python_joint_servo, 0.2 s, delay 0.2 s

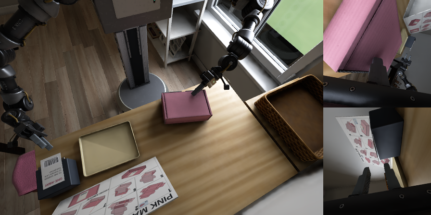R joints 18 70 -77 62 63 38 6, 492 -575 79, 87 50 0, 0 -1 -100, 31. L joints 70 49 -94 104 -26 10 -30, 519 131 86, 15 -81 -57, 10 -56 82, 0. Torso joints 734. Base. Camera 796 -209 720, -38 22 -90, 42 91 4
right.servo_j([0.317, 1.223, -1.344, 1.089, 1.102, 0.659, 0.098])
right.gripper.move(0.031)
left.servo_j([1.219, 0.861, -1.640, 1.821, -0.453, 0.182, -0.522])
left.gripper.move(0.000)
torso.move(0.734)
base.move(0.000, 0.000, 0.000)

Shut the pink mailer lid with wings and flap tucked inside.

right.servo_j([0.384, 1.163, -1.327, 1.019, 1.029, 0.686, 0.098])
left.servo_j([1.287, 0.887, -1.648, 1.862, -0.478, 0.183, -0.468])
